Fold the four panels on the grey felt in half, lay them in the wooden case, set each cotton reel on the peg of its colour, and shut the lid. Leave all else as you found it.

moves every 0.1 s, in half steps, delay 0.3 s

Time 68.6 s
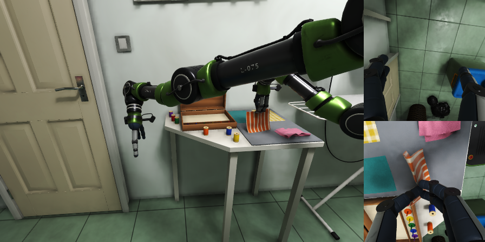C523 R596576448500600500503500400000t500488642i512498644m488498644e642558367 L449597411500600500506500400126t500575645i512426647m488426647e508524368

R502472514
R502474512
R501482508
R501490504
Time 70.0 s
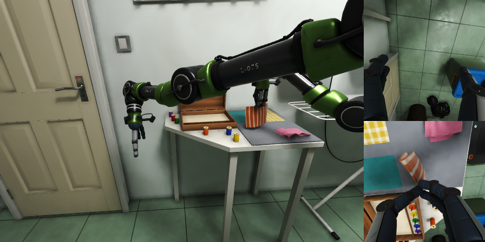C523 R595571452500600500503500400000t500488642i512498644m488498644e640554371 L449597411500600500506500400126t500575645i512426647m488426647e508524368

R503536480516500502500
R504540476518500501500
R502540472520500501500
R502538470522500501500
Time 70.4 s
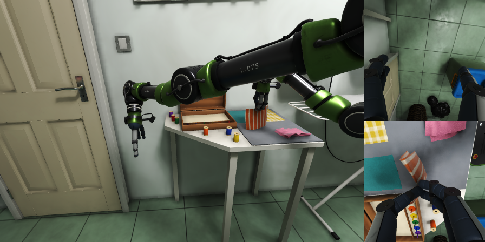C523 R596575450499600505503505400000t500488642i512498644m488498644e642557368 L449597411500600500506500400126t500575645i512426647m488426647e508524368

R503538468522500501500
R503536466524500502500
R503534464524500502500
R502534462526500502500
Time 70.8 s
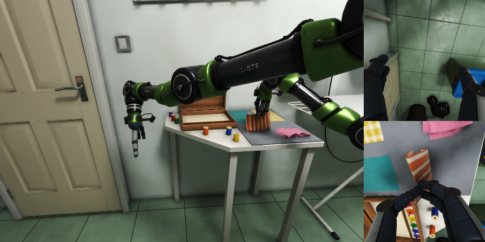C523 R596581447499599515503515401000t500489642i512498644m488498644e645565359 L449597411500600500506500400126t500575645i512426647m488426647e508524368

R502532460528500502500
R502532460528500502500
R502530458528500502500
R504528458526500502500
